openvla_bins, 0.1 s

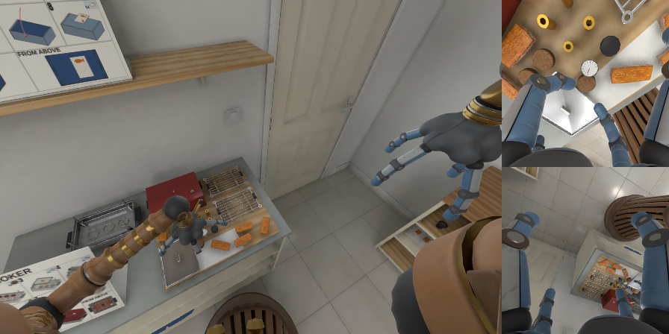R 436 25 482, 0 66 75, -99 9 -8, 195, tips 0 -110 179, 109 0 179, 0 109 179, -109 0 179. L -246 323 818, 0 66 75, 89 -34 31, 195, tips 0 141 158, 37 0 179, 0 -140 161, -37 0 179. Base. Camera 907, 0 -66 -75

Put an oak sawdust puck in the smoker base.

128 128 128 128 128 128 255 128 128 128 128 128 128 128 128 128 128 128 128 128 134 133 128 128 128 255 128 128 128 128 128 128 128 128 128 128 128 128 128 128 128
